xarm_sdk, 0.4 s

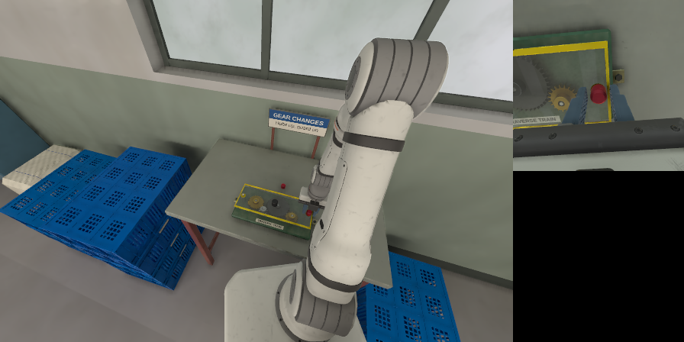R 370 -119 70, 0 0 -100, -42 -91 0, 31. Base. Camera 2 141 753, 67 -8 -74, -11 -99 0
arm.set_servo_cartesian([369.9, -119.5, 69.8, -179.9, 0.3, -25.0])
arm.set_gripper_position(237)
base.move(0.0, 0.0, 0.0)

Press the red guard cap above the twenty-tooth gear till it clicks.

arm.set_servo_cartesian([370.0, -119.4, 80.8, -180.0, 0.2, -25.0])
base.move(-0.1, 0.0, 0.0)
